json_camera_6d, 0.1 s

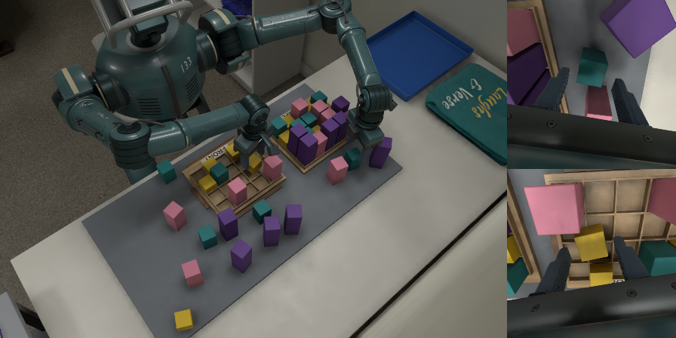R -1 -33 1189, -1 53 85, -65 64 -41, 57. L 294 -59 1193, -1 54 84, 37 79 -49, 57. Base. Camera 1075, 1 -53 -85
{"right": {"position": [-0.001, -0.033, 1.189], "rotation": [0.758, 0.555, -0.341, -0.652, 0.639, -0.409], "gripper": 0.057}, "left": {"position": [0.294, -0.059, 1.193], "rotation": [0.930, -0.304, 0.206, 0.367, 0.788, -0.494], "gripper": 0.057}, "base": [0.000, 0.000, 0.000]}

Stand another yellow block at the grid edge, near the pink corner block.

{"right": {"position": [-0.001, -0.023, 1.203], "rotation": [0.757, 0.557, -0.343, -0.654, 0.638, -0.407], "gripper": 0.057}, "left": {"position": [0.294, -0.058, 1.193], "rotation": [0.930, -0.304, 0.206, 0.367, 0.788, -0.494], "gripper": 0.057}, "base": [0.000, 0.000, 0.000]}
